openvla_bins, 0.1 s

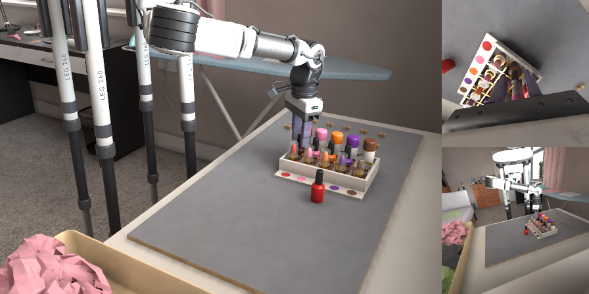R 209 -22 1099, 1 90 43, -32 -41 85, 36. Base. Camera 540, 0 -90 -43

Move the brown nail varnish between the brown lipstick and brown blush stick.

128 128 128 128 128 128 24 128 128 128
